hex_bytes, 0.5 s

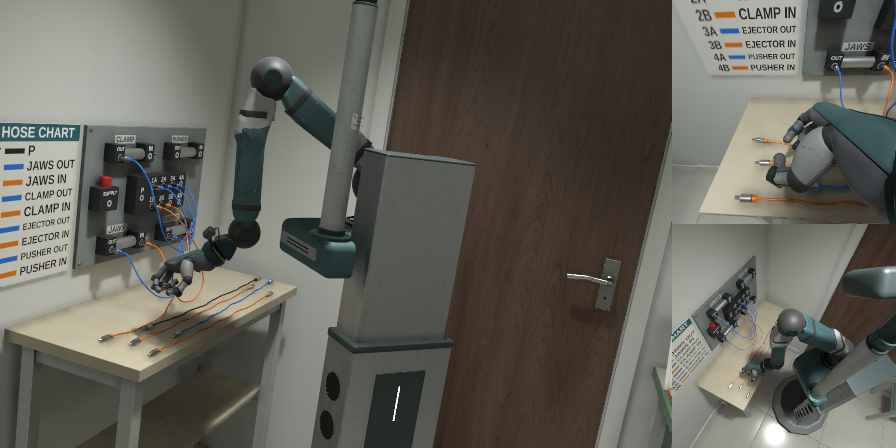R -328 489 1489, -30 76 -57, -80 12 58, 11, tips 18 28 106, 17 65 108, 6 43 74. Base. Camera 602, 3 18 98, 99 -15 0

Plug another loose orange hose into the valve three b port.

643690A137D07424FCE1D800800800800800800800800800800800800
